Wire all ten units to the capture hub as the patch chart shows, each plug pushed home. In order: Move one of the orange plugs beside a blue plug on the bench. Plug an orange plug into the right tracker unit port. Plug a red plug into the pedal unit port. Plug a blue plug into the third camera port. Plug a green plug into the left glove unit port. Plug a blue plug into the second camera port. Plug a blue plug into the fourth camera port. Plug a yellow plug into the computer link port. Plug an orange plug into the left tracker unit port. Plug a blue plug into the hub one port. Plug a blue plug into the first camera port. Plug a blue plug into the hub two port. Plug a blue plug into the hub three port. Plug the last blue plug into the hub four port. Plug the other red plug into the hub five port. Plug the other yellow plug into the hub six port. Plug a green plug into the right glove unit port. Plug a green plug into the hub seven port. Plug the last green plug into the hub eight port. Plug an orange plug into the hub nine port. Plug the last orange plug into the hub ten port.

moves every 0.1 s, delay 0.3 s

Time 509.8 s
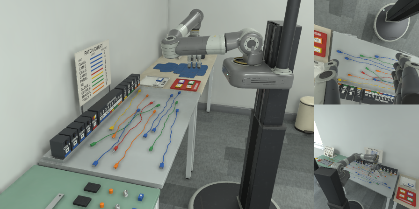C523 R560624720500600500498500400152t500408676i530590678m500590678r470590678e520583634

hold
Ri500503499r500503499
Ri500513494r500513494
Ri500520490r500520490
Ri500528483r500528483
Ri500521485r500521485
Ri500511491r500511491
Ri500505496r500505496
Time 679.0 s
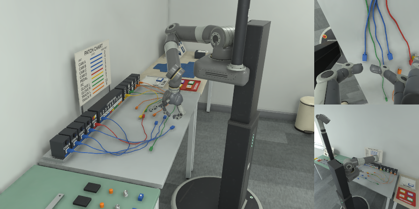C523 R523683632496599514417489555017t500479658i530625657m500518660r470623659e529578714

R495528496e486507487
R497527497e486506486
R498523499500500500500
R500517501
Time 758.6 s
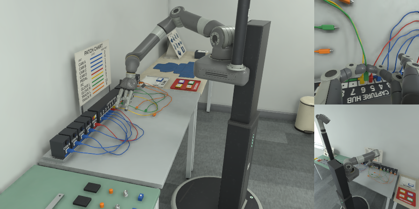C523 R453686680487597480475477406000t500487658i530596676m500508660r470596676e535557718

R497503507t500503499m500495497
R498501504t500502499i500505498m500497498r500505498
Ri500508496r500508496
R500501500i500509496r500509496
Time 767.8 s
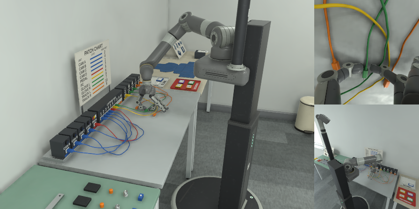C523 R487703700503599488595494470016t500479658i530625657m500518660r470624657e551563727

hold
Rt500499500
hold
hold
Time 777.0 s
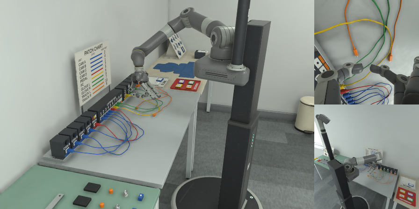C523 R477682700505599485590489458016t500479658i530625656m500518660r470624658e552556727

R504501500
R501500500500500500500
hold
hold
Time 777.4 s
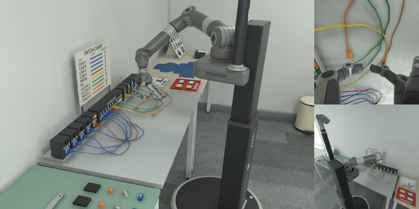C523 R482683701505599487593490464016t500479658i530624657m500518660r470624658e554554727

hold
B508500500
B522500500
B533500500
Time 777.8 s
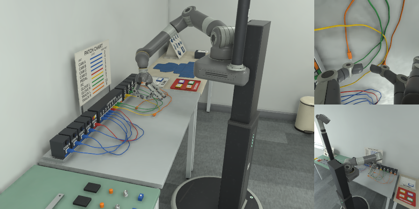C523 R482683701505599487593490465016t500479658i530624657m500518660r470624658e555554727

B534500500
B525500500
hold
hold
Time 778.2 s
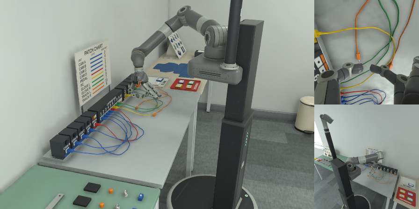C523 R471683707506599487593490465016t500479658i530624657m500518660r470624658e544554733

R502499499
hold
hold
hold
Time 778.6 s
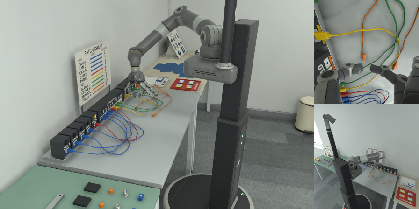C523 R470683708505599487593490464016t500479658i530624657m500518660r470624658e542554735

hold
hold
R500508503
R502517505500501500500
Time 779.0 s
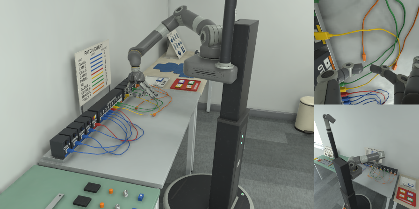C523 R469683708505599487593490465016t500479658i530624657m500518660r470624658e542554735

R502525507500502500500
R501529508500503500500
R501528505e497521501
R501524502500501500500e496519500
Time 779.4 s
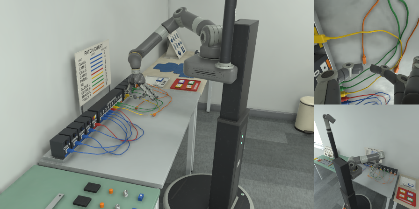C523 R470690710505599486592490463016t500479658i530624657m500518660r470624658e541559735

R500518500e498515500
R500512500
R500507499
R500504498
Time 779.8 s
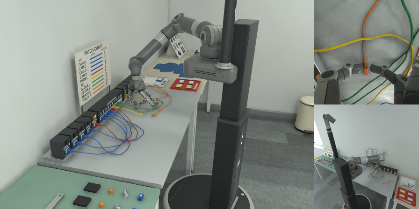C523 R470701712506599486592489461016t500479658i530624657m500518660r470624658e539568735

R500502499500499500500
R500502499
hold
Rt500499501
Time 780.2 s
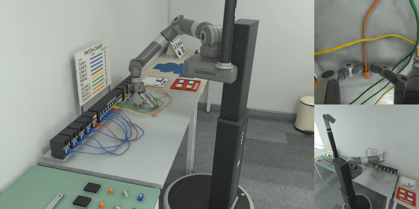C523 R470703711505599486592490462015t500480657i530624657m500518660r470624658e539569735

hold
hold
Rt500504501m500495500
hold
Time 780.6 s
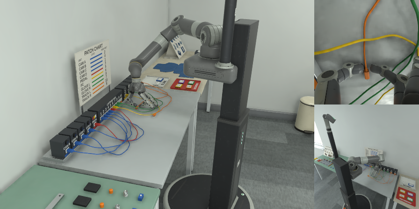C523 R470703711505599486592490462015t500480657i530624657m500518660r470624658e539569735

Rm500495500
Rt500503501m500495500
Rt500503501m500495500
Rt500503501m500495500
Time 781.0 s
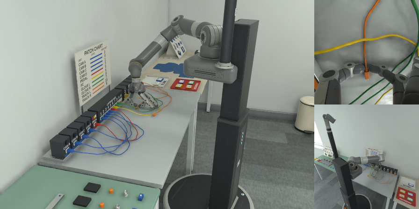C523 R470703711505599486592490462007t500484657i530624657m500514660r470624658e539569735

Rt500504500m500495500
Rt500500499m500498499
Rt500502499i500497503m500494497r500498501
Rt500503498i500494505r500496504
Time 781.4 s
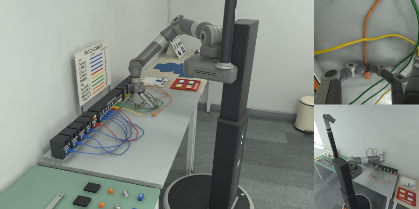C523 R470703711505599486592490462000t500486658i530624657m500510661r470624658e539569735

R501495499t500503499i500493506r500495504
R501483499500501499500r500497503
R499473497500511499500i500493505r500496503
R498471493499527498500t500502499m500496498r500495504e511483503
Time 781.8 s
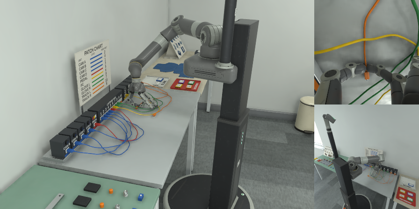C523 R470702711505599486592490462000t500486657i530619662m500509660r470619662e539568735

R497475490498537497500i500495503r500497502e511488503
R496482489498541497500t500503499i500494504m500496498e511491503
R495486489497543497500i500492505m500495497r500499500e511494503
R497488489496542498500t500504498i500492505m500494496r500499501e511496503
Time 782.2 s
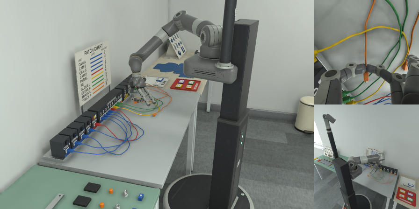C523 R469690708503599484572487432000t500487657i530612667m500508660r470613667e543561736

R496488490497540499500t500504498i500492505m500493496e512495503
R488493492497539499500t500505498i500493504m500492496r500501499e507498502
R479500495496538499500i500494503e497506500
R475506499497528500500e492511499
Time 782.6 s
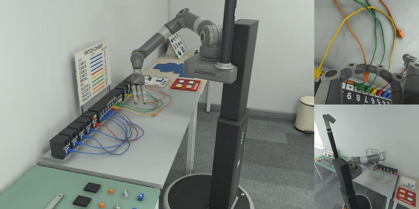C523 R467685703494598480516482403000t500487658i530604672m500508660r470608670e548558737

R475510503499513500500
R481510504500504500500i500497501r500504498
R487508504i500497501
R493504502t500503498m500495497
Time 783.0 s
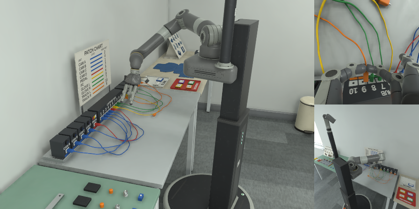C523 R457687703487597481475478406000t500487658i530598675m500508660r470604673e543562736

R497501501t500502499i500504498m500496498r500504497
R499500500500500501500i500508496
Ri500509496
Ri500507496
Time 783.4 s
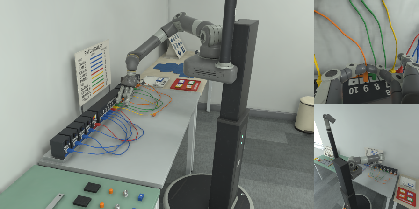C523 R453689704486597481475478406000t500487658i530596676m500508660r470608670e540564735

hold
hold
R500502502497498499500i500502499
R500504503494496497500
